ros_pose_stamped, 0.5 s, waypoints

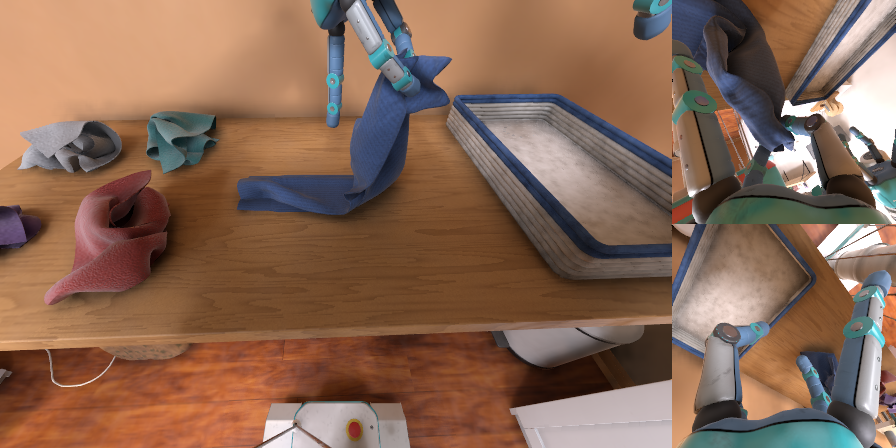R 369 -250 207, 1 0 -100, -1 100 0, 47, tips 0 -30 123, 92 0 112, 0 30 123, -96 0 109. L 410 -71 157, -26 -62 -74, 92 -39 1, 1, tips 0 3 121, 98 0 107, 0 -12 124, -98 0 107. Base. Head 0 48. Camera 155 0 234, 67 0 -74, 0 -100 0
right_pose: {position: {x: 0.3695, y: -0.2504, z: 0.2068}, orientation: {x: -0.006, y: 1.000, z: 0.000, w: 0.003}}
right_gripper: {position: 0.0468}
right_thumb: {thumb_x: 0.0000, thumb_y: -0.0304, thumb_z: 0.1232}
right_index: {index_x: 0.0919, index_y: 0.0000, index_z: 0.1123}
right_middle: {middle_x: 0.0000, middle_y: 0.0298, middle_z: 0.1234}
right_ring: {ring_x: -0.0957, ring_y: 0.0000, ring_z: 0.1091}
left_pose: {position: {x: 0.4096, y: -0.0709, z: 0.1574}, orientation: {x: 0.777, y: 0.516, z: -0.299, w: 0.203}}
left_gripper: {position: 0.0011}
left_thumb: {thumb_x: 0.0000, thumb_y: 0.0030, thumb_z: 0.1205}
left_index: {index_x: 0.0980, index_y: 0.0000, index_z: 0.1069}
left_middle: {middle_x: 0.0000, middle_y: -0.0115, middle_z: 0.1238}
left_ring: {ring_x: -0.0983, ring_y: 0.0000, ring_z: 0.1066}
base: {forward: 0.0000, left: 0.0000, turn_left: 0.000}
head: {pan: 0.001, tilt: 0.838}

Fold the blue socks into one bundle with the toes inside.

right_pose: {position: {x: 0.3695, y: -0.2503, z: 0.2068}, orientation: {x: -0.006, y: 1.000, z: 0.000, w: 0.003}}
right_gripper: {position: 0.0467}
right_thumb: {thumb_x: 0.0000, thumb_y: -0.0302, thumb_z: 0.1231}
right_index: {index_x: 0.0959, index_y: 0.0000, index_z: 0.1083}
right_ring: {ring_x: -0.0955, ring_y: 0.0000, ring_z: 0.1092}
left_pose: {position: {x: 0.4158, y: -0.0635, z: 0.1608}, orientation: {x: 0.697, y: 0.545, z: -0.361, w: 0.294}}
left_gripper: {position: 0.0000}
left_thumb: {thumb_x: 0.0000, thumb_y: -0.0022, thumb_z: 0.1173}
left_index: {index_x: 0.1000, index_y: 0.0000, index_z: 0.1046}
left_middle: {middle_x: 0.0000, middle_y: 0.0022, middle_z: 0.1164}
left_ring: {ring_x: -0.0994, ring_y: 0.0000, ring_z: 0.1052}
base: {forward: -0.0001, left: 0.0000, turn_left: 0.000}
head: {pan: 0.002, tilt: 0.838}
